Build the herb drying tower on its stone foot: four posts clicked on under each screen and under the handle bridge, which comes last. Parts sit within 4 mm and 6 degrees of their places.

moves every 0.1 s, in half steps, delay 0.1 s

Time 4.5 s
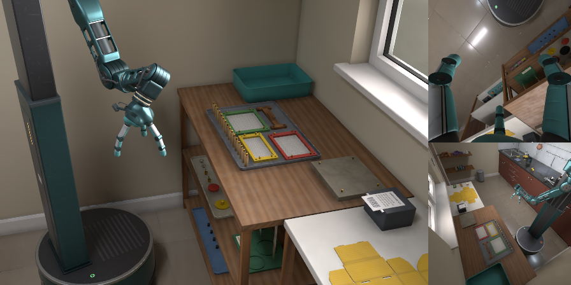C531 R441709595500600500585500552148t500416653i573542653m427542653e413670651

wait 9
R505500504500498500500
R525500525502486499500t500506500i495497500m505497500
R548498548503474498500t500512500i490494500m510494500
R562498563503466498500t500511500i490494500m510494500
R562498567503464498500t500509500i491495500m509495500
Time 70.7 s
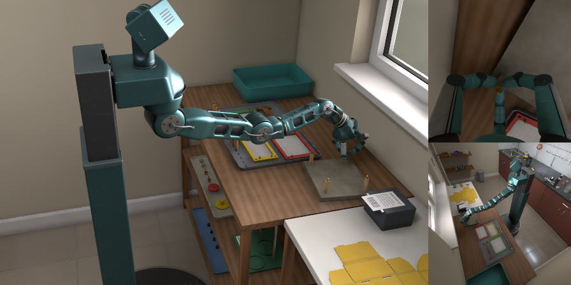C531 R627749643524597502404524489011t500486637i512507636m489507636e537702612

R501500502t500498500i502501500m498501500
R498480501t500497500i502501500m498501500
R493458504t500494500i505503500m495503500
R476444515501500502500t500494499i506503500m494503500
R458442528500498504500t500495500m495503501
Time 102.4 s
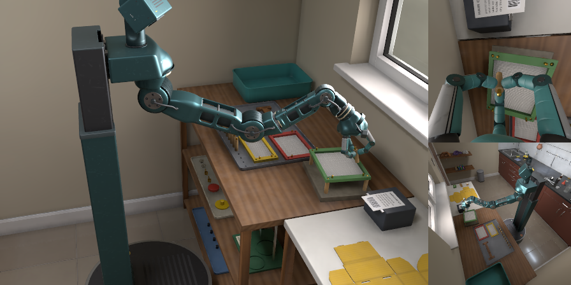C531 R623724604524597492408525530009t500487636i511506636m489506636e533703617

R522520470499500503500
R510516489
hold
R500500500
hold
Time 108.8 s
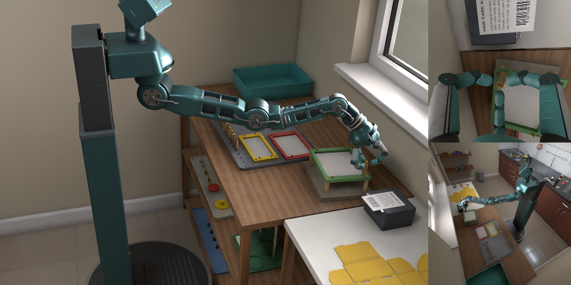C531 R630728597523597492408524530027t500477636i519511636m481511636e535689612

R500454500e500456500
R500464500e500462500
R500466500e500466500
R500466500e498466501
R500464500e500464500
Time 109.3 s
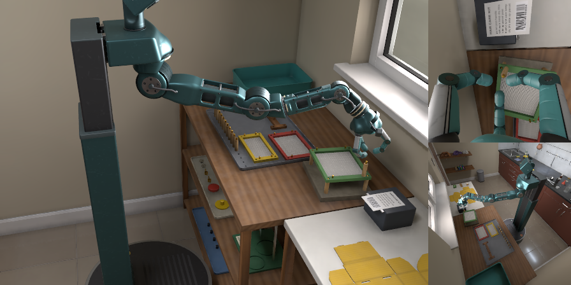C531 R629717597523597492408524530027t500477636i519511636m481511636e536679612

R500466500e500466500
R500470500e498470501
R500470500e498470501
R500466500e498468501
R500466500e497466499
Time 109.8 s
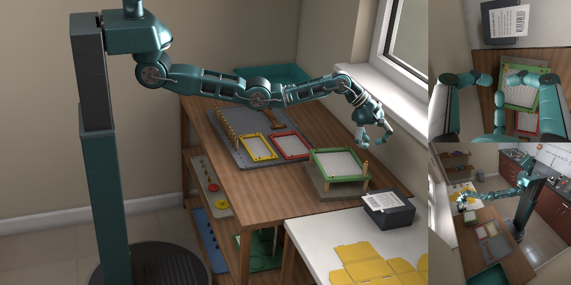C531 R630708597523597492408524530027t500477636i519511636m481511636e536670612

R500464500e498462501
R498462501e498462501
R500464500e498462501
R500476500e498468501
R500488500
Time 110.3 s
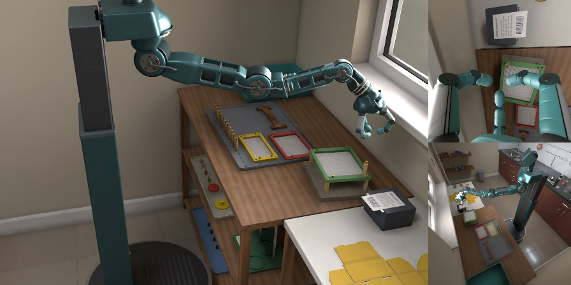C531 R629699597523597492408524530027t500477636i519511636m481511636e535660612

hold
hold
R482504520
R462510542
R443520563501500502500
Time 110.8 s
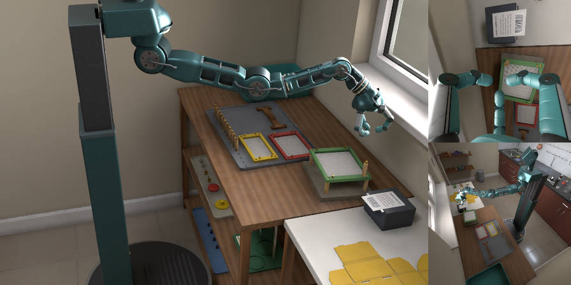C531 R627699600523597492408524530027t500477636i519511636m481511636e535661613

R434522576
R428526582500500504500
R426524583501500506500
R425524584
R425526584500500504500
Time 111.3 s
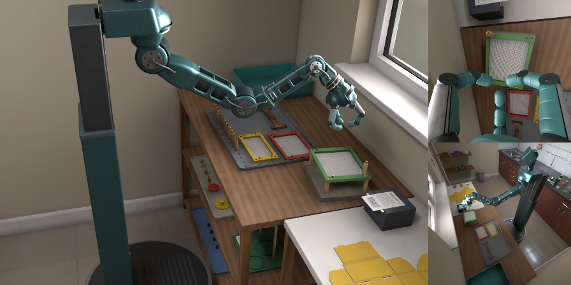C531 R610705620521598493407522530027t500477636i519511636m481511636e525684624

R425526584501500506500
R426524585501500506500
R427524584501500506500
R426524583501500506500
R426524583501500506500
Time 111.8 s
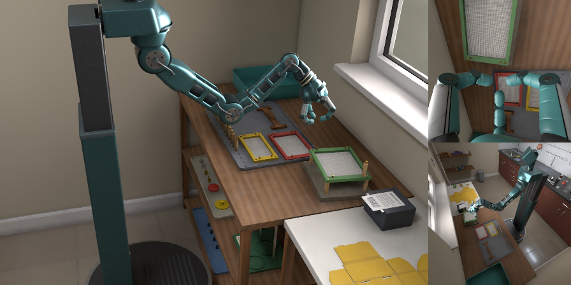C531 R590711642518598494407519530027t500477636i519511636m481511636e514696635

R426526583501500506500
R428526582501500506500
R427524580501500506500
R427524580501500506500
R426524583501500506500
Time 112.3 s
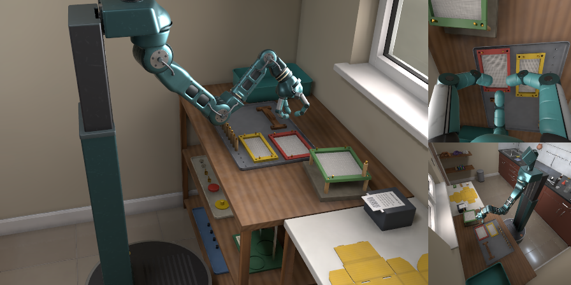C531 R571718664513599495406514531027t500477636i519511636m481511636e502703646

R426524583501500506500
R428524582501500506500
R428524582503500505500
R428524582503500505500
R425524581501500506500
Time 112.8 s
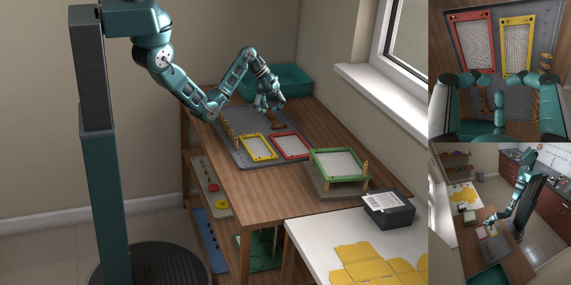C531 R552724686509600497405510531027t500477636i519511636m481511636e492706655

R425524581501500506500
R426524583503500505500
R428524582503500505500
R428524582501500506500
R428522582
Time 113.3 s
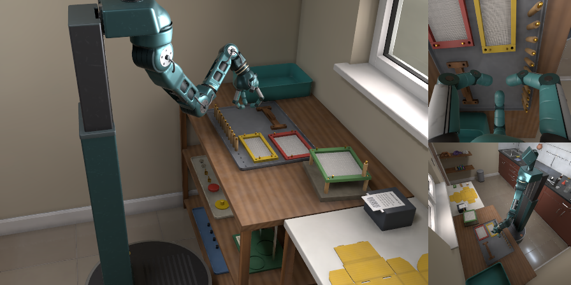C531 R532731708505600498405505531027t500477636i519511636m481511636e482705664

R426522583502500503500
R426524583502500503500
R427526580502500503500
R429524579502500503500
R436524572502500503500
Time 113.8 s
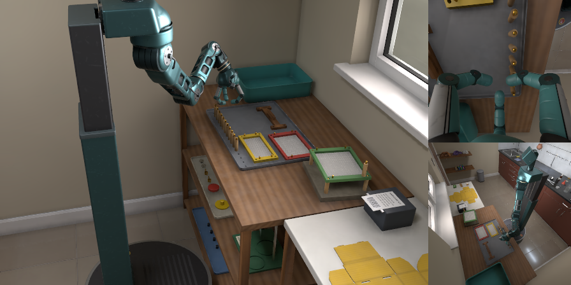C531 R513737730502600499405502531027t500477636i519511636m481511636e474700675

R446526561
R462530542
R477528524501500502500
R490518511
hold
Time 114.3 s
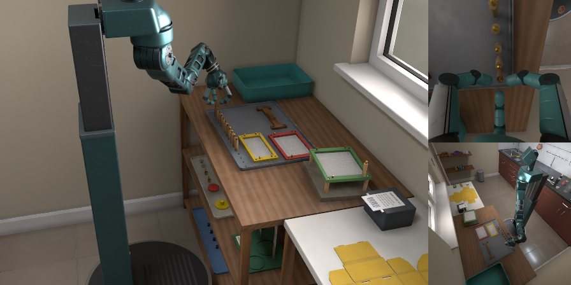C531 R502745742500600499405500531027t500477636i519511636m481511636e469693684

R500500500
hold
R500502500t500503500i498499500m502499500
R500520500t500505500i496498500m504497500
R499538498t500505500
R499542498t500504500i496498500m504497500
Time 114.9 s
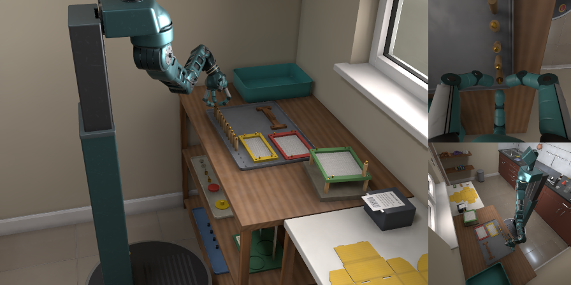C531 R502748742500600499405500531022t500481636i516509636m483510637e469692684

R500532500t500504500i496498500m504497500
R500518500i496498500m504497500
Rt500504500i496497500m504497500
Rt500504500i496497500m505497500
R500498500t500500499i498499498m502499498
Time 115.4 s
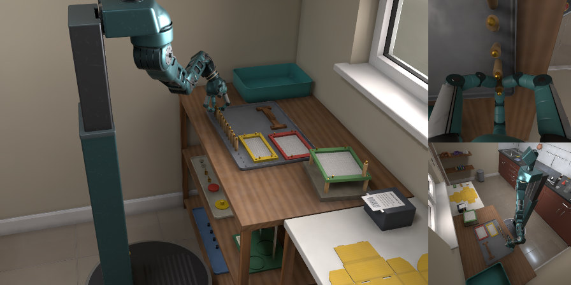C531 R502753742500600499405500531011t500486637i512507637m488507637e469693684

R500488500t500502498i496498496m504497496
R502472499t500504496i493496494m507496494
R509446495i494496495m506496495
R517426485
R524424478500498500500
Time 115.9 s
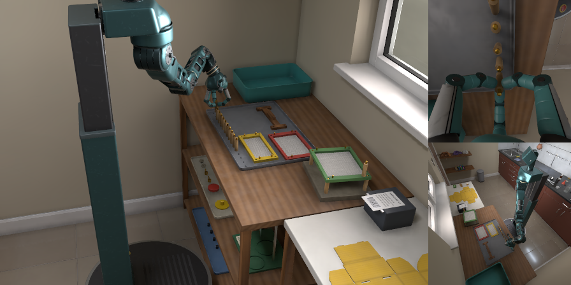C531 R503745741500600500405500531009t500486635i511506636m489506636e469693684

R531436474t500503498
R547458462499498498500
R565476449498498497500
R576490437498496497500
R583492433500496496500
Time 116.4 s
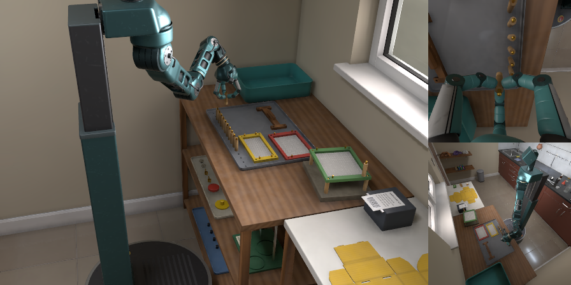C531 R515733731501600499404502530009t500486635i511506636m489506636e474696679

R585492429499496494500
R585492429498494492500
R584494430498494492500
R585494432499494494500
R585492432499494494500
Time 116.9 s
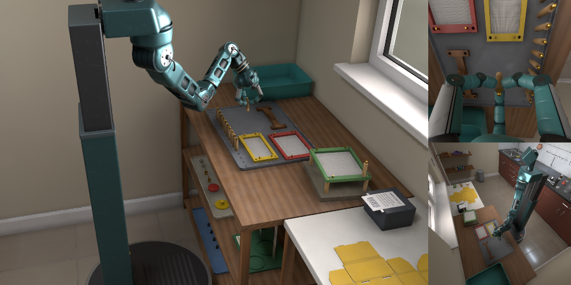C531 R537731712507600498403507525009t500486635i511506636m489506636e483702669

R584492430498494492500
R584492430498494492500
R585492432498494492500
R585492432498494492500
R584492430500492493500
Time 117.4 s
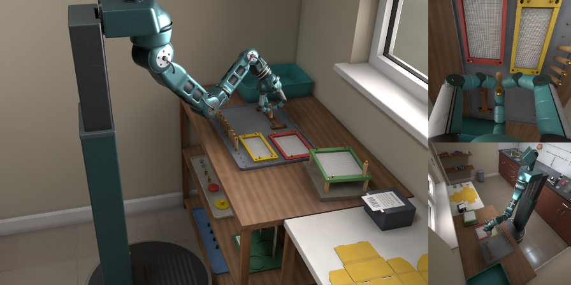C531 R560729694513599497403513519009t500486635i511506636m489506636e492704659

R584492430500492493500
R584492430499494491500
R584492430499494491500
R584492430500494493500
R585492432499494494500
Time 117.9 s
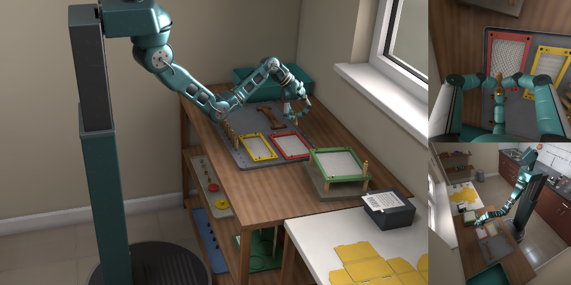C531 R582727675519598497403519513009t500486635i511506636m489506636e501702650

R585492432498494492500
R584492430500494493500
R584492430500496493500
R584492430500496493500
R580494432499496494500
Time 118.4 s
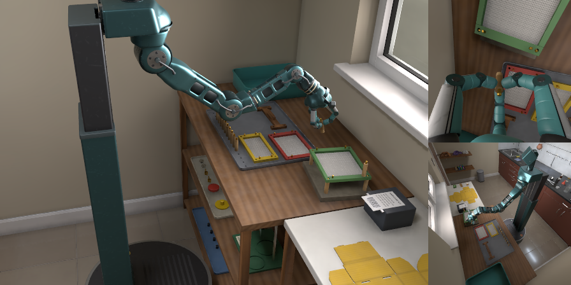C531 R605725656524597497403524508009t500486635i511506636m489506636e513696640

R573498439500496496500
R560504452
R543512467501498497500
R527518479
R513514490
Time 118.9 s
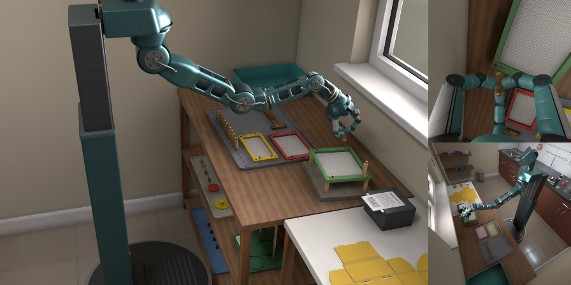C531 R620726643527596498404527505009t500486635i511506636m489506636e523685633

hold
hold
hold
R498510501
R498518504i496496497m505496496
R499520503i496497497m504496496
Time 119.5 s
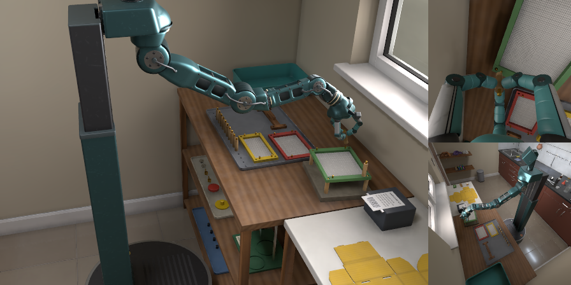C531 R621728642527596498404527505009t500486635i511506636m489506636e524684632

R500516500t500502499i496497497m504497497
R499510498i496497497m504497497
R500504500i496497497m504497497
R503500501i497497498m504497497
R507500500i497497498m504497497
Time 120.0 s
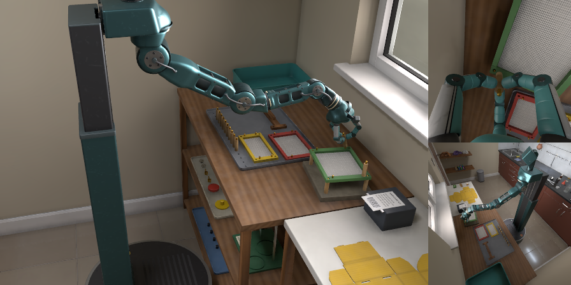C531 R621732642527596498404527505010t500486635i511506636m489506636e524684632

R509500499i497497498m504497497
R509502499i497497497m504497497
R509504499i497497497m504497497
R507508500i497497498m503497498
Ri496496498m503497498
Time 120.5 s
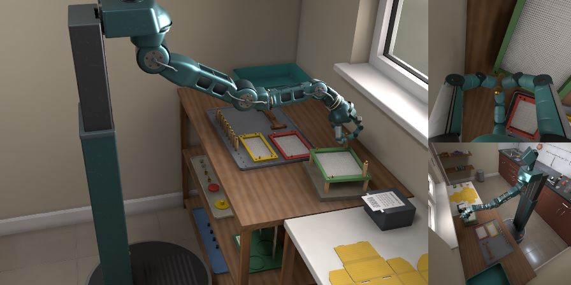C531 R623732642527596498404527505010t500485636i511507636m489506635e526681633

R503502501i496496498m503497498
Ri496496498m503497498
Rt500503497i496496498m503497498
Rt500505496i494495496m506495496
R503504501t500512491i486490489m513491489
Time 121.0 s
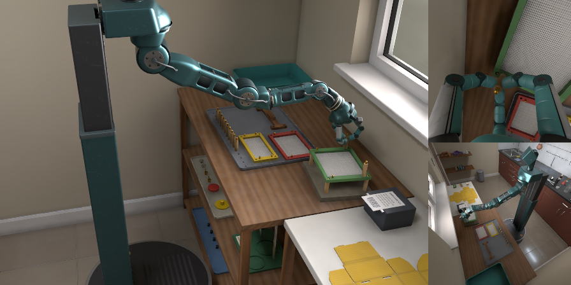C531 R624733642527596498404527505011t500485637i512507636m489506636e526680633

R504506500t500518485i479486479m521487479
R504506500t500519484i477485477m523486477
R504508500i477485477m523486477
R507514500i477485477m523486477
R509520499i477485477m523486477
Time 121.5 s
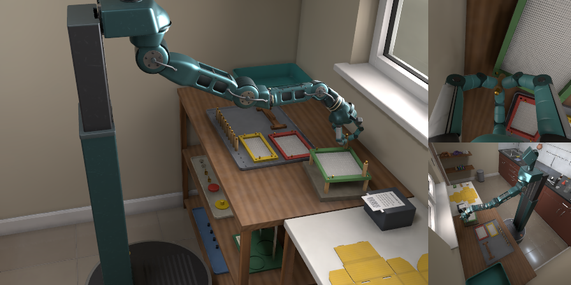C531 R623733642527596498404527505010t500487636i512507635m489506635e527679633

R511528498i477485478m523486478
R511532498i477485479m523486479
R512532500
hold
R512532500
